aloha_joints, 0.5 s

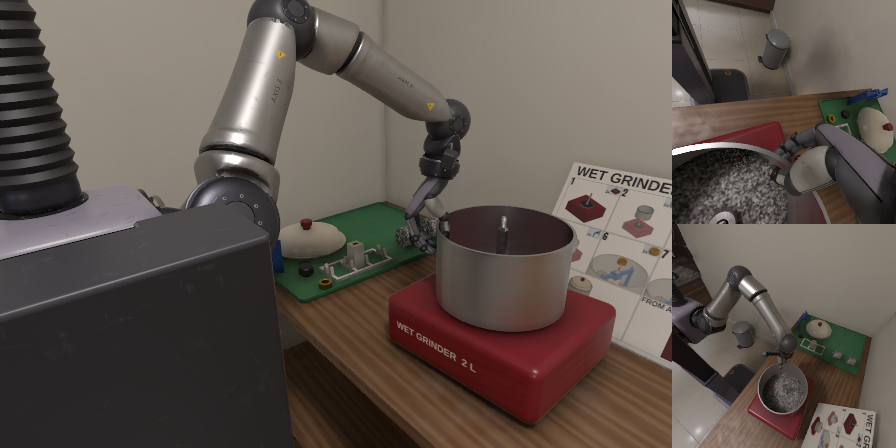R joints 151 28 -87 101 35 -65 -139, 101 -530 200, -47 -15 -87, 73 49 -48, 13, tips 12 32 102, 18 56 106, 6 59 108, -11 57 103. Torso joints 821. Base. Camera -396 -7 532, 78 -50 -38, -56 -83 -6
[2.634, 0.484, -1.520, 1.771, 0.611, -1.138, -2.418, 0.16, 0.012, 0.032, 0.102, 0.018, 0.056, 0.106, 0.006, 0.059, 0.108, -0.011, 0.057, 0.103, 0.821, 0.000, 0.000, 0.000]

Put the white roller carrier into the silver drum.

[2.634, 0.481, -1.521, 1.773, 0.610, -1.138, -2.417, 0.62, 0.012, 0.008, 0.104, 0.018, 0.071, 0.105, 0.004, 0.072, 0.106, -0.010, 0.072, 0.102, 0.821, 0.000, 0.000, 0.000]
